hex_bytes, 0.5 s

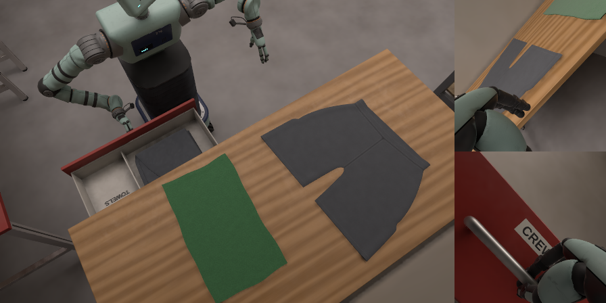R -505 1373 689, 42 58 -70, 30 -82 -49, 0, tips 12 37 103, 17 43 104, 2 39 104. L 93 1084 924, 0 100 0, -52 0 85, 81, tips 13 10 103, 18 -89 104, 3 -90 105. Base. Camera 1424, -3 92 40, 100 3 0

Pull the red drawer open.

7FB7BB79E800800800FEC800800800800800800800800800800800800800800800000800800800800800800800800800800800800
